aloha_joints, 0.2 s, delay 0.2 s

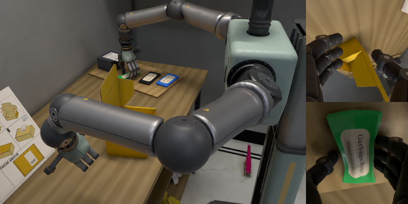R joints 99 41 -128 49 -70 26 -47, 624 -502 29, -1 1 -100, -83 56 1, 57, tips 0 -39 144, 23 35 146, 0 36 146, -23 35 146. L joints 120 65 -122 96 -57 37 -79, 557 305 172, 11 -57 -82, 85 -37 38, 45, tips 0 32 145, 23 -30 147, 0 -30 147, -23 -30 147. Torso joints 687. Base. Camera 199 949 799, 16 -83 -54, -98 -18 -2
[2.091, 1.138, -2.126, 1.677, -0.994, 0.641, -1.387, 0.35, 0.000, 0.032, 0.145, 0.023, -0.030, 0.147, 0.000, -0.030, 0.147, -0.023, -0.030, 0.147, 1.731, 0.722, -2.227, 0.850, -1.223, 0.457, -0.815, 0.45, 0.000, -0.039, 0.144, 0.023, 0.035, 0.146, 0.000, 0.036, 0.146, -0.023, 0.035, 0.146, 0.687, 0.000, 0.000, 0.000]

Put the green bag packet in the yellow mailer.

[2.091, 1.136, -2.126, 1.676, -0.995, 0.642, -1.386, 0.35, 0.000, 0.032, 0.145, 0.023, -0.030, 0.147, 0.000, -0.030, 0.147, -0.023, -0.030, 0.147, 1.722, 0.715, -2.232, 0.839, -1.222, 0.468, -0.821, 0.02, 0.000, -0.001, 0.132, 0.023, 0.015, 0.142, 0.000, 0.015, 0.142, -0.023, 0.015, 0.142, 0.687, 0.000, 0.000, 0.000]
